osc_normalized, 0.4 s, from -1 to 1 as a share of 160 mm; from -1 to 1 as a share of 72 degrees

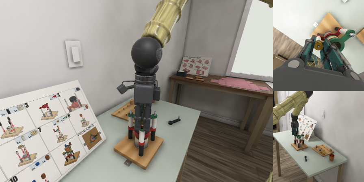R 744 -124 169, 0 0 -100, -15 -99 0, 24. Base. Camera 768 244 423, 0 -94 -35, -100 -1 3

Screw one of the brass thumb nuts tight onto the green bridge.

[0.000, 0.000, 0.000, -0.002, 0.000, -0.411, 0.37, 0.000, 0.000, 0.000]
